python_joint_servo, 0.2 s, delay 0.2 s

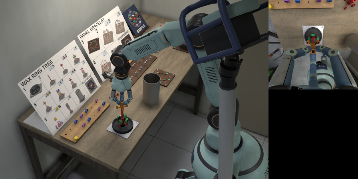R joints -4 7 109 -1 53 132, 412 31 172, 1 0 -100, -60 -80 0, 11, tips 0 -14 146, 12 6 146, -12 6 146. Torso joints 228. Base. Camera -63 1022 1186, 29 -70 -65, -92 -39 1
arm.servo_j([-0.077, 0.127, 1.910, -0.020, 0.930, 2.303])
arm.gripper.move(0.011)
arm.move_thumb(0.000, -0.014, 0.146)
arm.move_index(0.012, 0.006, 0.146)
arm.move_middle(-0.012, 0.006, 0.146)
torso.move(0.228)
base.move(0.000, 0.000, 0.000)

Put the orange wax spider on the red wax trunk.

arm.servo_j([-0.076, 0.148, 1.935, -0.020, 0.882, 2.303])
arm.gripper.move(0.000)
arm.move_thumb(0.000, -0.005, 0.141)
arm.move_index(0.000, -0.001, 0.139)
arm.move_middle(0.001, -0.001, 0.138)
